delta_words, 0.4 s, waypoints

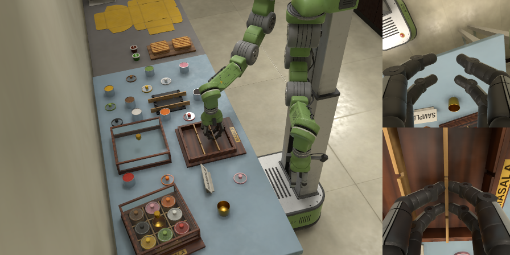R 7 1364 1335, 2 100 1, 97 -2 26, 0, tips 19 -6 145, 18 8 146, -18 7 146, -18 -7 146. L 301 1233 958, 0 100 0, -12 0 -99, 27, tips 18 22 147, 18 -21 147, -18 -21 147, -18 21 147. Base. Camera 1408, -5 70 71, 100 7 0

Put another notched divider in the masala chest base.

R down 9 away 1 tipaway 0t500499500i500501501m500501501r500499500 L right 0 open 1t500500501i500500500m500500500r500501500 B500500500
